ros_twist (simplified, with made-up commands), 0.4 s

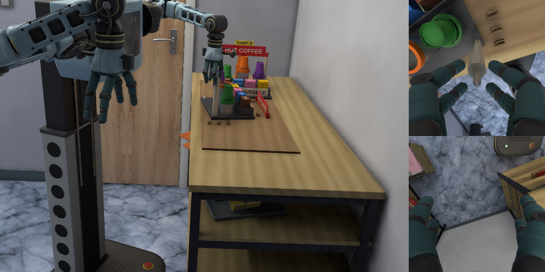R 318 -411 308, 0 0 -100, 0 100 0, 112, tips 19 -66 131, 19 66 131, -19 66 131, -19 -66 131. L 280 406 175, 0 0 -100, 1 -100 0, 30, tips 18 23 131, 19 -23 131, -19 -21 130, -19 21 131. Base. Camera 800 -1176 619, -30 87 -39, 94 35 6

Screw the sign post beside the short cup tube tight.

right_twist: {linear: {x: 0.000, y: 0.000, z: 0.000}, angular: {x: 0.00, y: 0.00, z: 0.00}}
right_gripper: {position: 0.112}
right_thumb: {thumb_x: 0.000, thumb_y: 0.000, thumb_z: 0.000}
right_index: {index_x: 0.000, index_y: 0.000, index_z: 0.000}
right_middle: {middle_x: 0.000, middle_y: 0.000, middle_z: 0.000}
right_ring: {ring_x: 0.000, ring_y: 0.000, ring_z: 0.000}
left_twist: {linear: {x: 0.025, y: -0.029, z: 0.000}, angular: {x: 0.01, y: 0.00, z: 2.19}}
left_gripper: {position: 0.030}
left_thumb: {thumb_x: 0.000, thumb_y: 0.000, thumb_z: 0.000}
left_index: {index_x: 0.000, index_y: 0.000, index_z: 0.000}
left_middle: {middle_x: 0.000, middle_y: -0.003, middle_z: 0.002}
left_ring: {ring_x: 0.000, ring_y: 0.000, ring_z: 0.000}
cmd_vel: {linear: {x: 0.000, y: 0.000}, angular: {z: 0.000}}
